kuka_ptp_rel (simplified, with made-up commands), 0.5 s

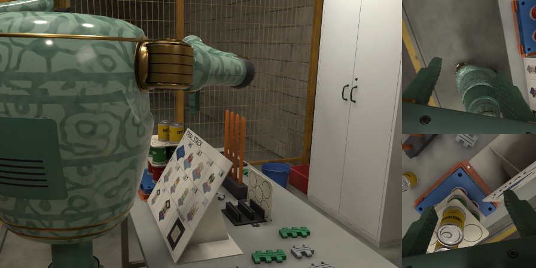R joints 84 28 -72 76 126 -133 2, 536 -193 330, -1 -6 -100, -100 -4 1, 82. L joints 118 55 -93 110 139 -117 -83, 438 260 465, 21 0 -98, 4 -100 1, 66. Torso joints 481. Base. Camera -782 -475 563, 95 19 -23, 20 -98 1

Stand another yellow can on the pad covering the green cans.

R: PTP_REL {A1 1.31, A2 20.07, A3 -5.30, A4 19.54, A5 6.01, A6 -1.10, A7 8.05}
L: PTP_REL {A1 0.02, A2 -0.04, A3 -0.01, A4 0.01, A5 0.01, A6 0.00, A7 0.05}
